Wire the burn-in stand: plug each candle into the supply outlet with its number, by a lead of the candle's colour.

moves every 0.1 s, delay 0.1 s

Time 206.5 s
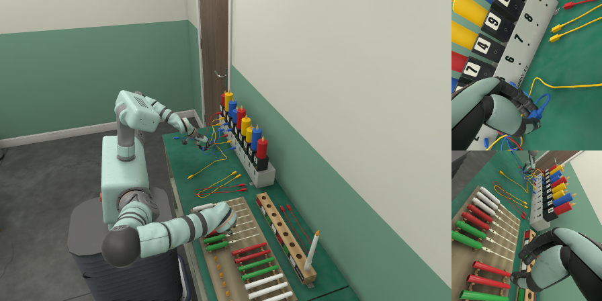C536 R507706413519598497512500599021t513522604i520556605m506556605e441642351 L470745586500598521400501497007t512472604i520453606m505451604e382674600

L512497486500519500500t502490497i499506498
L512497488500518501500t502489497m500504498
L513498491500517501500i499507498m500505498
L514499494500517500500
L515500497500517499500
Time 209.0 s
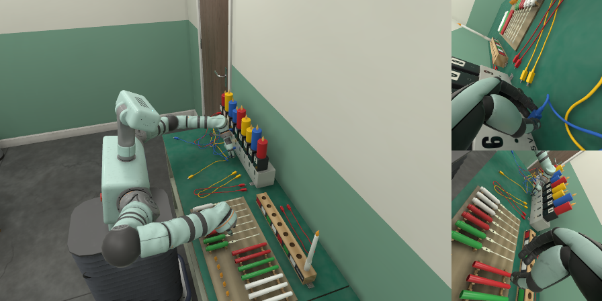C536 R507706413519598497512500599021t513522604i520556605m506556605e440642351 L509754581521597507468500595008t512472605i520452605m505451605e423704592

L500498500i499505498
L504498501501499498500t501491497
L508498502502498496500
L509498502502497495500
L509498502501497496500t502488496i499506498m500504498
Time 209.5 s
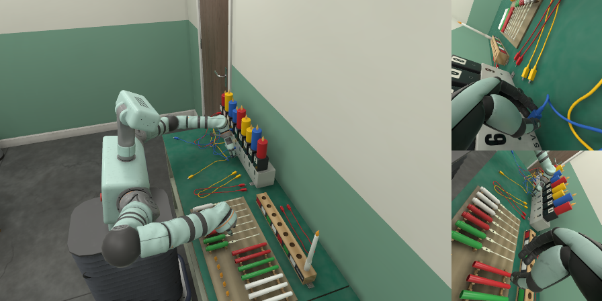C536 R507706413519598497512500599021t513522604i520556605m506556605e440642351 L512754582525596510466499594008t512472604i520452605m505451604e424705591

L507499502501498497500t502487496i499507498m500505498
L505499501t502485495i499508497m500506497
L503499501t502484495i498509497m500507497
L503498501
L503498501500502500500t502484494m499507497
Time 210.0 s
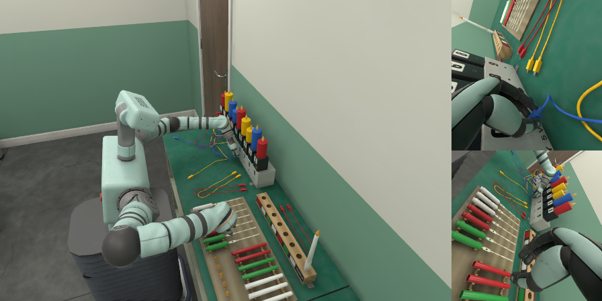C536 R507706413519598497512500599021t513522604i520556605m506556605e440642351 L515754583528595511463500593007t512472604i521453605m506451604e426705590

L503498502500504500500t502483493i498509496m499508496
L503498502500503500500t502480492i498511495
Lt501479491i497512495m499510495
L501499500t501478491i497513495
Lt500478491
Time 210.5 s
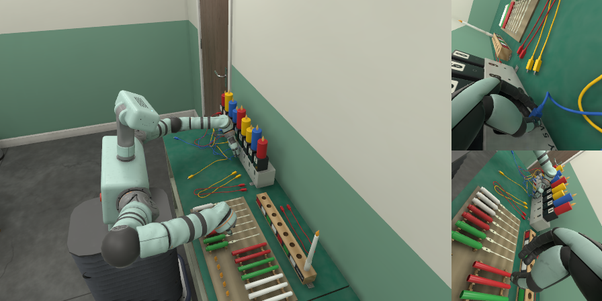C536 R507706413519598497512500599021t513522604i520556605m506556605e441642351 L516754583527596510467500594006t514471604i521452605m506451604e429705588

hold
hold
L502499502500503500500t502468483i495518491m499514492
L504499503500506500500t504461475i494522488m498518489
L505499503500506499500t504460475i494523488m499519489
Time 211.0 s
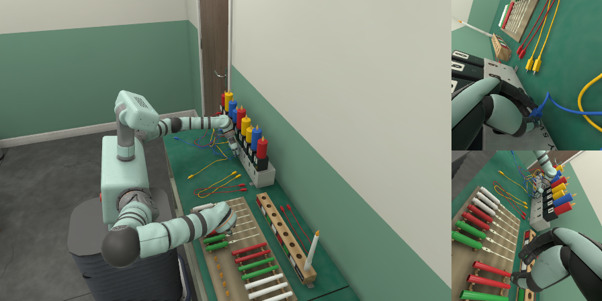C536 R507706413519598497512500599021t513522604i520556605m506556605e441642351 L517754584527596509469500595006t514471604i521452606m504452604e430706588

L506499503500505499500t503461475i494524487m501518489
L506499504500503500500i494525487
L507499504500502500500
Lt503461474i494525487
hold
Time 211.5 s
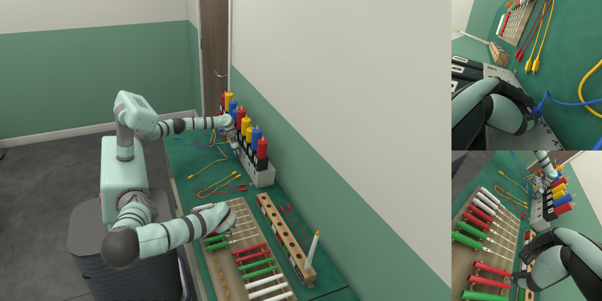C536 R507706413520598497512500599021t513522604i520556605m506556605e441642351 L519754584528596507477500597005t517469604i521451606m505452604e435705584

hold
L500499500
L496498498
hold
hold
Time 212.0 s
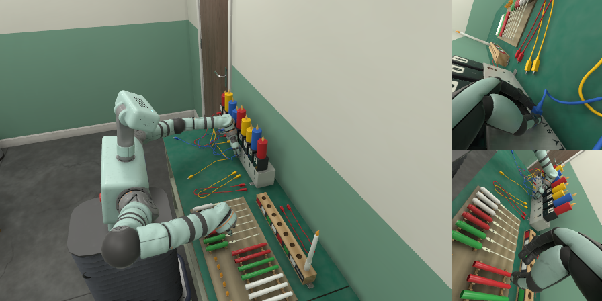C536 R507706413519598497512500599021t513522604i520556605m506556605e441642351 L518754584528596507477500597005t517469604i520451606m505452604e434705585

L497498498
hold
hold
Lt502468482i497519491m499514492
Lt500488496i499507498m500505498
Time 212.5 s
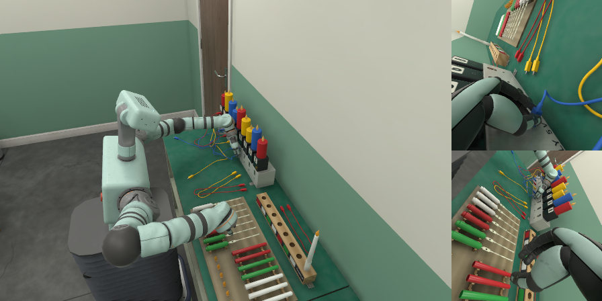C536 R507706414519598497512500599021t513522604i520556605m506556605e440642351 L518754584528596507477500597005t516469604i519451606m505452604e433705586

Lt500501500i500499500m499500500
Lt500501500m498499500
Lt500501500i500498500m499498500
Lt501501499i500498499m500498499
Lt500504500i500494500m500494500
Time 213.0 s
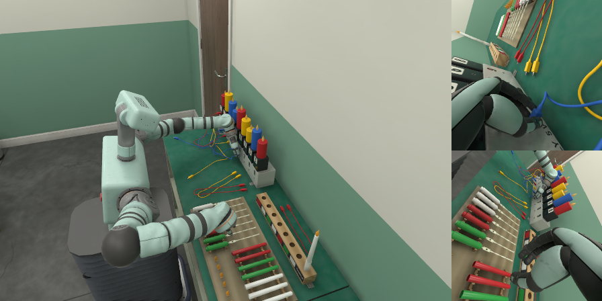C536 R507706413519598497512500599021t513522604i520556605m506556605e440642351 L518754584528596507477500597010t516473605i519449606m505450604e433705586

L499498499t499505500i500495500
Lt498503500i500497500m500496501
Lt497501500m500499501
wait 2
Lt499501500m500499500
L498495499t500501500
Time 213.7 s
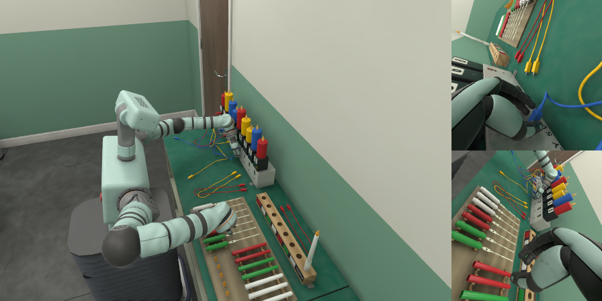C536 R507706413519598497512500599021t513522604i520556605m506556605e440642351 L518754584528596507477500597019t513477604i519444606m505445605e433705586

L496491498e497494504
L492485494
L489481488
L491483476498501500500
L496489463497502501500
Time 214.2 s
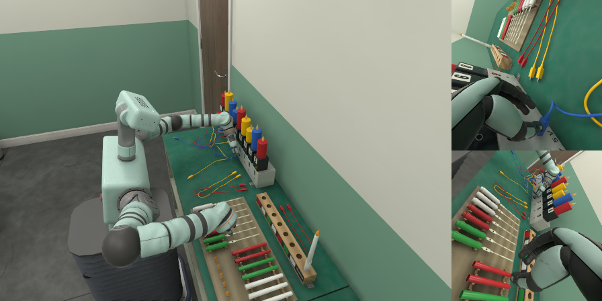C536 R507706413519598497512500599021t513522604i520556605m506556605e440642351 L515748581528596507477500597020t513477604i519444606m505444605e428702590

L501495455497502502500
L504498451496502502500
L505500450496502501500
L505500450496502501500
L504499450496502501500e516503488
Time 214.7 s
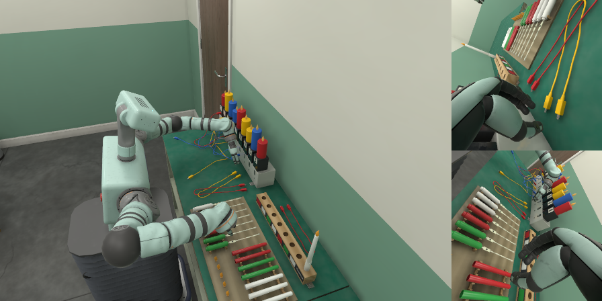C536 R507706413519598497512500599021t513522604i520556605m506556605e440642351 L516746557526597501480504598020t513477604i519444606m505444605e430704588

L504499451497502501500
L505503458497501501500
L505507468497501501500
L503509481
L502508492
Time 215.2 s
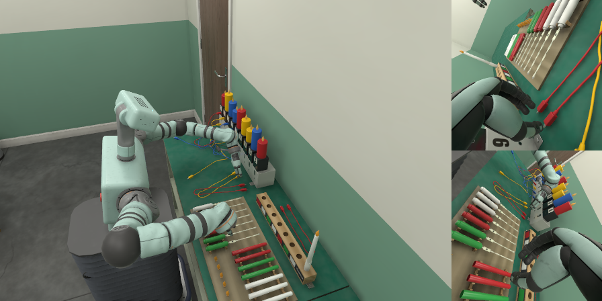C536 R507706413519598497512500599021t513522604i520556605m506556605e441641351 L519748533524597495482509598020t513477604i519444606m505444605e438707581

L500504498
hold
hold
hold
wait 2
L499498501
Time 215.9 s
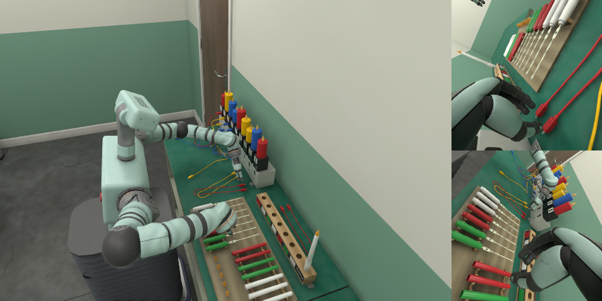C536 R507706413519598497512500599021t513522604i520556605m506556605e441641351 L520751530524597494483510598020t513477604i519444606m505444605e439708580

hold
L499498501
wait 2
L501506499
L502514498501500500500
L503521498
L504524498501500500500
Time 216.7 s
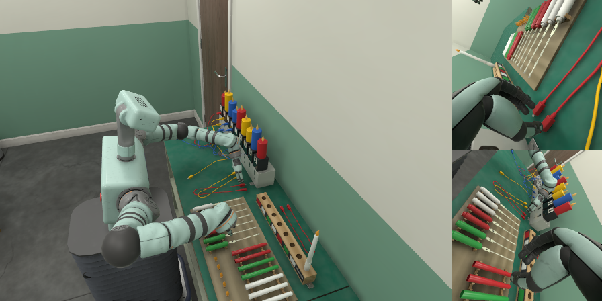C536 R507706413519598497512500599021t513522604i520556605m506556605e441641351 L520754530523597495483509598020t513477604i519444606m505444605e440710578

L503518499
L501510499
L500504499
hold
hold
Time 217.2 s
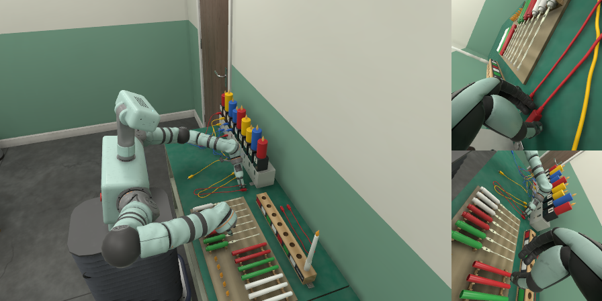C536 R507706413519598497512500599021t513522604i520556605m506556605e441641351 L522762529523597496483509598021t513478604i519444606m505444605e441714575

Lt500498500i501504500m500503500
Lt500496500i501506500m500505500
L499501500500500500500i500506500
L499501500t500496500m500505500
Lt501495500
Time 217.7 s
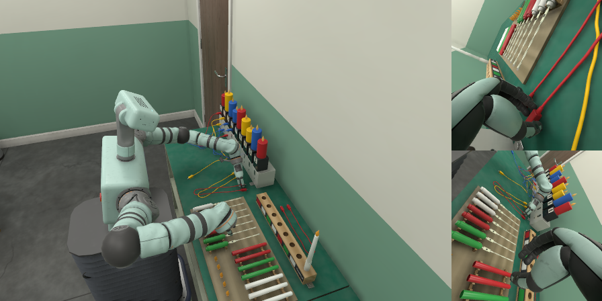C536 R507706413519598497512500599021t513522604i520556605m506556605e441642351 L522762530523597496482508598015t512476604i520449606m505448605e441714575

hold
Lt501495500
Lt501492498i499505498m500504498
Lt502484494i499510496m500508496
Lt503479491i498512495m499511494
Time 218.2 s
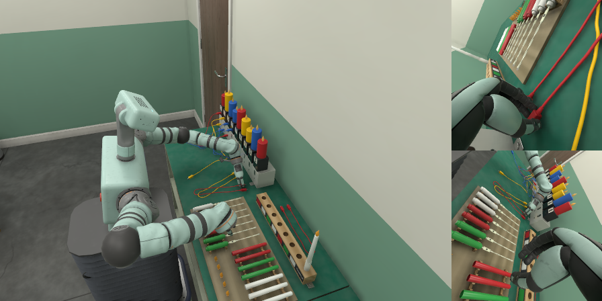C536 R507706413519598497512500599021t513522604i520556605m506556605e441642351 L522762530523597496482508598009t512473605i520451605m505451605e441714575

L499500500i498510496m499510495
L499497500t503479491i498510496
L499493500
L498484502t503482493i498509496m500509496
L497477505500499500500t502486495i498507497m500507497
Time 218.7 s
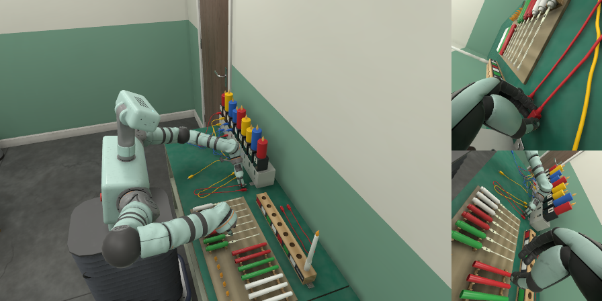C536 R507706413519598497512500599021t513522604i520556605m506556605e441642351 L522762529523597496482508598006t512471604i520453605m505452604e441714575

L493475514501498500500t502487495
L490477524502497500500t502488496i499507498m500506497
L488482532502496501500t502487495
L486487538502495501500t502486495
L484491541503495501500e481488518
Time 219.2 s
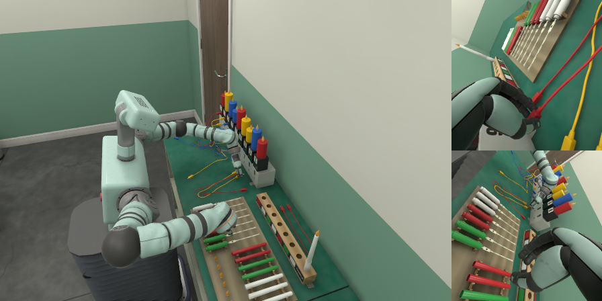C536 R507706413519598497512500599021t513522604i520556605m506556605e441641351 L519750539523597500478506597007t512472604i520452605m505452605e436707583

L485494541503495501500e481488516
L488497536502496501500t502485495i499509497m499507497
L493501531502496501500t501487496i499507497m500506497
L499508522
L504512513501499500500
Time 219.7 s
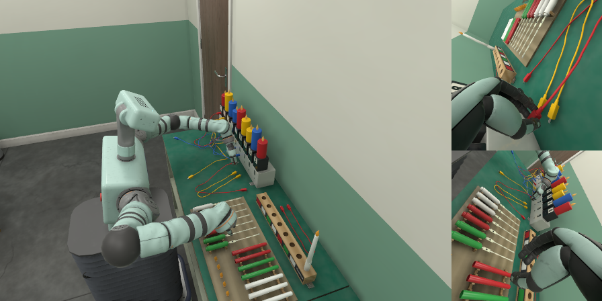C536 R507706413519598497512500599021t513522604i520556605m506556605e440642351 L512748560521598506469501595007t512472604i520453605m505452605e427702590

L506511506
L505507502
L502503500
hold
hold
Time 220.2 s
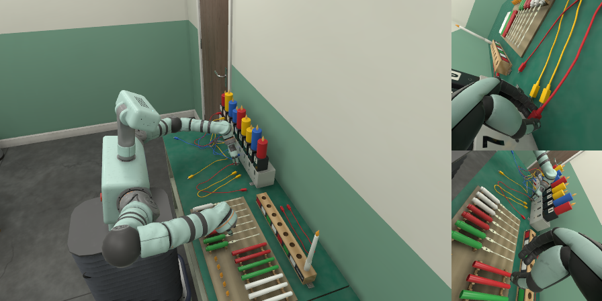C536 R507706413519598497512500599021t513522604i520556605m506556605e440642351 L515754564521598507468500595007t512472604i520453605m506452604e429705589

hold
L503498501501499500500
L508498502501499499500
L510499502500499499500
L510499502500498499500
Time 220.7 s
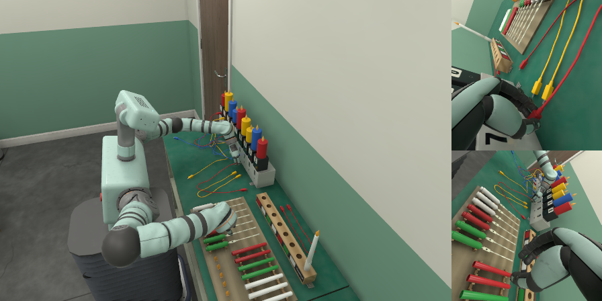C536 R507706413519598497512500599021t513522604i520556605m506556605e441642351 L518754565522597508467500595007t512472604i520453605m506452604e430705588

L508498502
L505498502t502485495
L503498502
L503498501
L503499501500503500500
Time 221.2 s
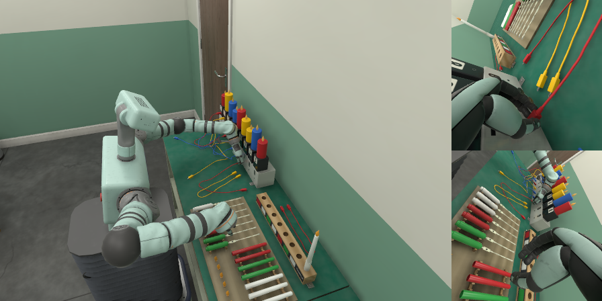C536 R507706413519598497512500599021t513522604i520556605m506556605e440642351 L521754566522597508466500594007t512472604i520453605m506452604e434705585

L502499502500505500500
Lt502483494i498509497m499508497
Lt501481492i498510496m498509496
Lt501479491i497512495m498510495
hold
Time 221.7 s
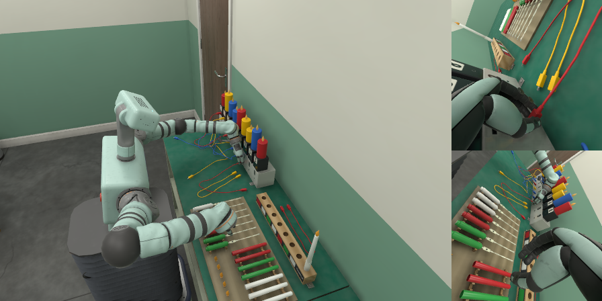C536 R507706413519598497512500599021t513522604i520556605m506556605e441642351 L522754566522597507470500595006t514471604i520452605m505452605e436705584

Lt502475489i497514494m500512494
Lt504464478i496521489m500518489
L499499500t504463476i496522488
L499499500t504461475i495523488m498520488
L501499501
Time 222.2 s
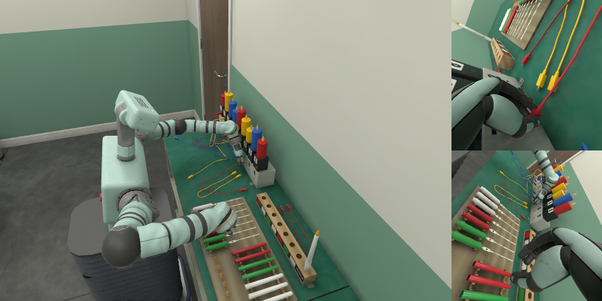C536 R507706413519598497512500599021t513522604i520556605m506556605e441642351 L522754566522597507470500595005t514470603i520452605m504453604e436705584

L503499502500503499500t504465479i495522489m499518489
L504499503501506499500t504462476i495524488m499520488
L504499504501506497500
L505499504501504495500
L506499504501503496500
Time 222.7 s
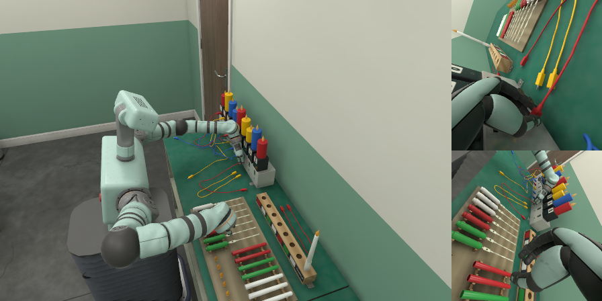C536 R507706413519598497512500599021t513522604i520556605m506556605e441642351 L523754567526596506477500597005t515470603i520451606m505453605e438706582

L506500503
L505499503500500498500t504462475
hold
hold
hold
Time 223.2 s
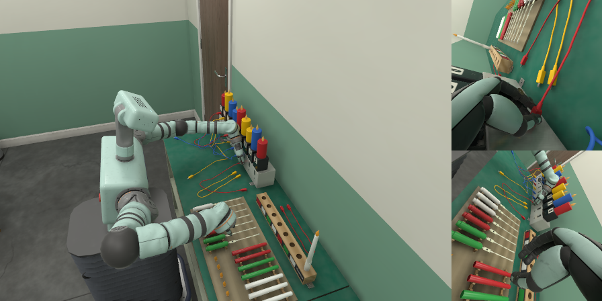C536 R507706413520598497512500599021t513522604i520556605m506556605e441642351 L524754567529595506479500598004t517469603i520451606m505453605e438706581

L500499501
L497498499
L497498499
hold
hold
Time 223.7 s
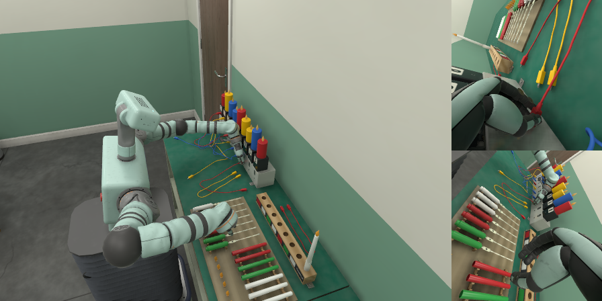C536 R507706413519598497512500599021t513522604i520556605m506556605e441642351 L524754567529596506479500598005t517469603i520451606m505453605e437706583

Lt502470483i496519491m499516491
Lt500489496i499507498m500506497
L498498499t500501500i499499500m500499500
Li498498500
Lt500500499i499498500m499498500
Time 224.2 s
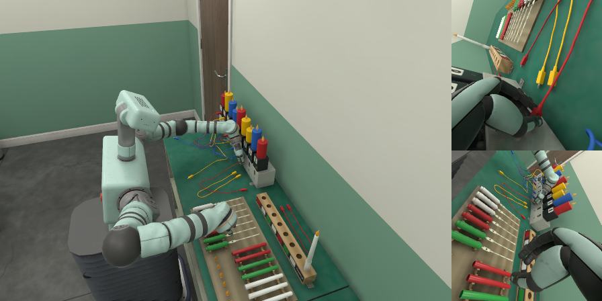C536 R507706413519598497512500599021t513522604i520556605m506556605e440641351 L524754567529596506479500598008t516472604i520450606m505452605e437706583

Lt500501500i500497500m500498500
Lt500504500i500494500m500494500
Lt498505501
Li500497500
Lt497501500i500500499
